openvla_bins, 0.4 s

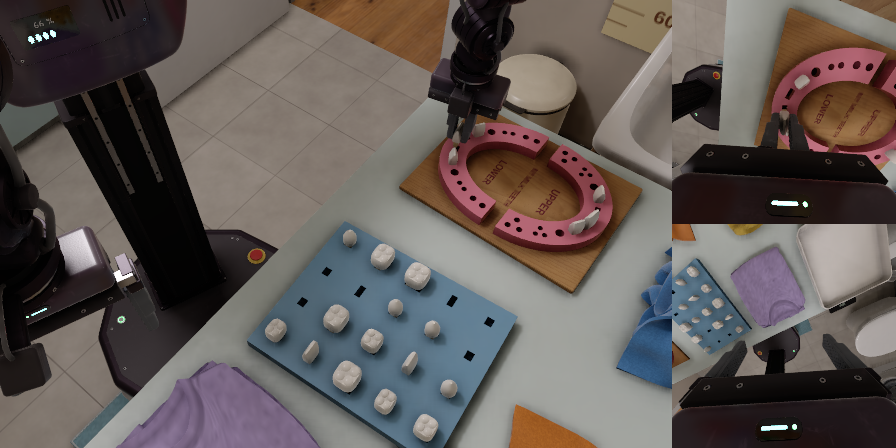R -220 106 536, 2 57 82, -87 41 -27, 110. L 202 -151 1021, 1 56 83, 89 37 -26, 13. Base. Camera 831, -1 -57 -82

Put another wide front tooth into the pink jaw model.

128 128 128 128 128 128 255 129 137 141 128 128 128 0 128 128 128
